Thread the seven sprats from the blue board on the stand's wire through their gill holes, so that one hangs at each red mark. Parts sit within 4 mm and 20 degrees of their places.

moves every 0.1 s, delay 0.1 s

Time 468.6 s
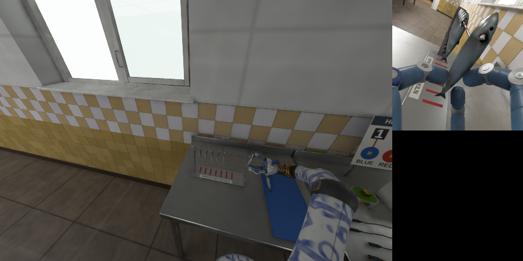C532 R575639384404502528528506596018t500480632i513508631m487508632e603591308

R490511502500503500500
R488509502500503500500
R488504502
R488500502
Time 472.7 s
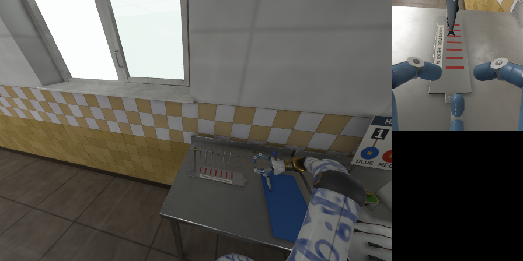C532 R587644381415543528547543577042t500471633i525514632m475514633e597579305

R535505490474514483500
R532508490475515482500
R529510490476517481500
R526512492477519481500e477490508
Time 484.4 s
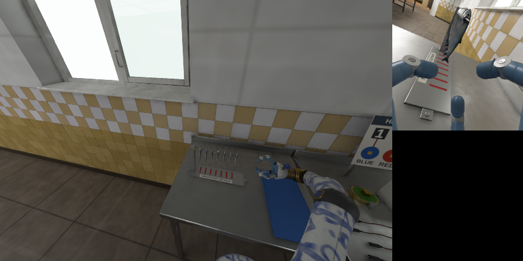C532 R588642381404497528527509596050t500467634i528516633m472517634e609601306

hold
hold
hold
hold
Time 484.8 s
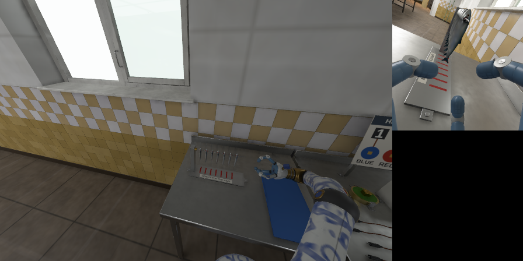C532 R588642381404497528527509596050t500467634i528516633m472517634e609601306

hold
hold
hold
hold
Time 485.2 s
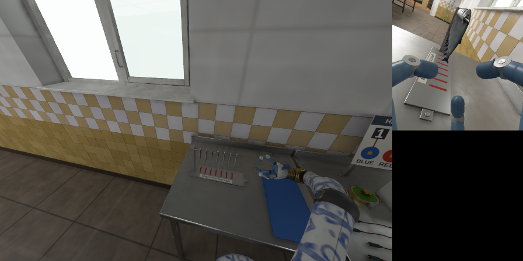C532 R588642381404497528527509596050t500467634i528516633m472517634e609601306

done
